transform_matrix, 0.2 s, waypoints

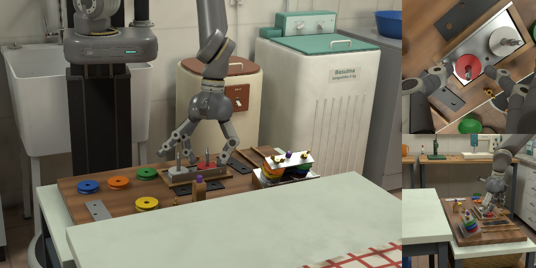R 590 240 864, 18 -10 -98, -49 -87 -1, 54, tips 0 -40 176, 30 115 165, 0 37 178, -30 114 166. Camera 1827 -81 1439, -90 22 -37, 23 97 3
matrix: 0.852 -0.490 0.183 0.590 -0.480 -0.872 -0.096 0.240 0.206 -0.006 -0.978 0.864; gripper: 0.054; thumb: 0.000 -0.040 0.176; index: 0.030 0.115 0.165; middle: 0.000 0.037 0.178; ring: -0.030 0.114 0.166

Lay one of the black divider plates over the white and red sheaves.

matrix: 0.853 -0.490 0.183 0.590 -0.480 -0.872 -0.096 0.241 0.206 -0.006 -0.978 0.891; gripper: 0.055; index: 0.030 0.123 0.159; middle: 0.000 0.038 0.178; ring: -0.030 0.124 0.158
